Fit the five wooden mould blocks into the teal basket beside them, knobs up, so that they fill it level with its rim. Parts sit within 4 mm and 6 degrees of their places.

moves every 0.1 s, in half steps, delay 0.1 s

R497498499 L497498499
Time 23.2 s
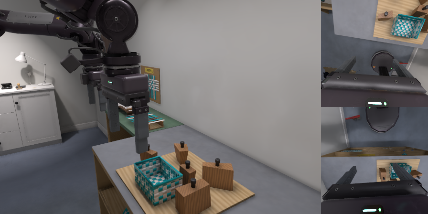C516 R483545348500600500443500582110e455472275 L442554439500600500556500417110e367480422

B502502500
B509507502
B518515503
R500502506 L500504506 B526522504
B533528506
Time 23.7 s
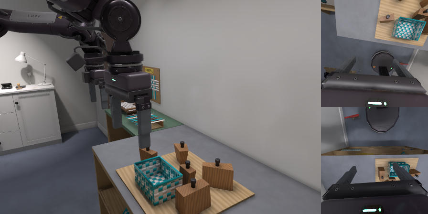C516 R486546359500600500443500582110e458472285 L444554450500600500557500418110e369480431

B539533507
B543537507
B544539508
B545539508
B544538508
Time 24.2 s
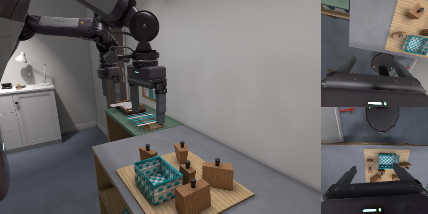C516 R492546391500600500440500580110e466472318 L447554480500600500559500420110e373480461

B542536507
B538532507
B532527506
B524521504
B517514502
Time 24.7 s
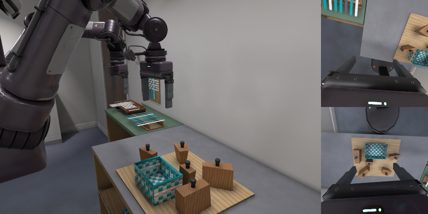C516 R497546419500600499439500579110e472472344 L450554508500600499561500421110e376480486

B509507501
hold
hold
hold
hold
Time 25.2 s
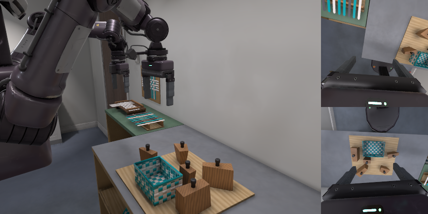C516 R497545421500600500439500579110e473472347 L450553509500600500561500421110e376480488

hold
hold
hold
hold
R498502494500500500460
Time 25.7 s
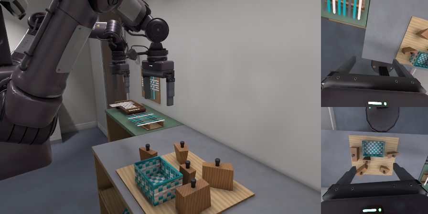C516 R497546421500600500438500579110e473472348 L450554510500600500561500421110e377480488

R505524490500496500460
R513548484500492500460
R521570477500486500460
R525584469500480500460e551544481
R524590467502478499468e548546480
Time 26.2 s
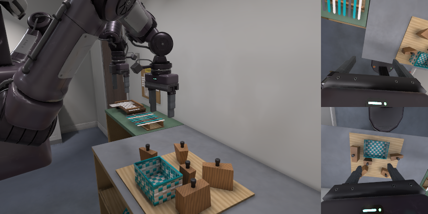C516 R502563416500600500429500570054e482479344 L450554510500600500561500421110e377480489

R524590467502476499500e545548483
R522590468500474500500e544552486
R522590468500474500500e544558488
R528584466500474500500e540560483
R534572460502476499500e534560477
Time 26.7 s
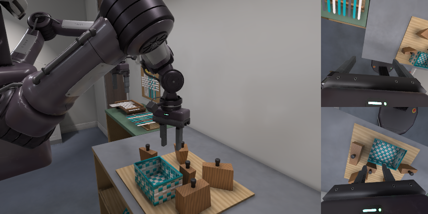C516 R509585408499600500415499553044e493493338 L450554510500600500561500421110e377480489

R545542445501478497500e518544463
R556512432499480498500e501522457
R551498438500484500500
R537498452500490500500
R519504476499494498500
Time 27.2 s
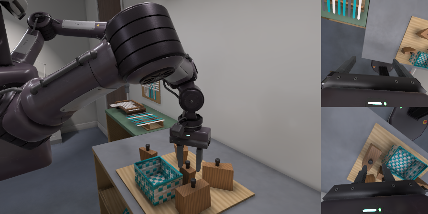C516 R522591392499600500407499538044e494501326 L450554509500600500561500421110e377480488

R504508494
hold
R498500501
hold
hold
hold
